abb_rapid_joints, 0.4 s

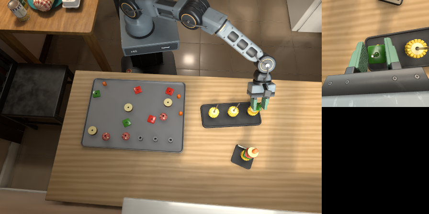R joints -51 66 45 -49 50 -99, 592 475 961, 71 -5 -70, -7 -100 -1, 34. Torso joints 522. Camera 882 50 1865, -35 1 -94, 12 99 -4
MoveAbsJ [-50.5,66.1,45.0,-48.6,50.3,-99.0], vmax, fine, tool0;
g_MoveTo 33.8;
Set_torso [522.4];

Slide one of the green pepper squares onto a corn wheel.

MoveAbsJ [-50.5,68.6,45.1,-50.3,48.6,-96.5], vmax, fine, tool0;
g_MoveTo 46.8;
